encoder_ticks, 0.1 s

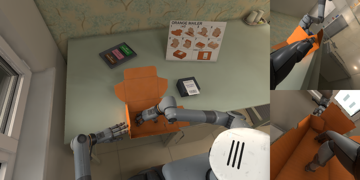R joints 37 36 -60 120 55 -62 -7, 412 74 1017, 1 3 -100, 10 99 3, 96, tips 17 -10 122, 29 106 123, 6 107 125, -18 107 121. L joints -21 42 14 113 110 -81 -80, 369 281 997, 12 -48 -87, -18 85 -50, 30, tips 58 -103 74, 33 -143 96, 6 -156 98, -21 -141 101. Torso joints 810. Base. Camera 78 243 1938, 53 -14 -84, -23 -97 2
2468,2453,1370,3414,2672,1342,1968,96,17,-10,122,29,106,123,6,107,125,-18,107,121,1812,2522,2209,3337,3303,1123,1138,30,58,-103,74,33,-143,96,6,-156,98,-21,-141,101,810,0,0,2048

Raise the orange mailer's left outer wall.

2473,2445,1361,3400,2673,1335,1969,95,18,-9,122,29,107,123,6,109,125,-18,107,121,1800,2523,2234,3331,3290,1128,1099,28,58,-103,74,33,-143,95,6,-156,96,-21,-144,97,810,0,0,2048
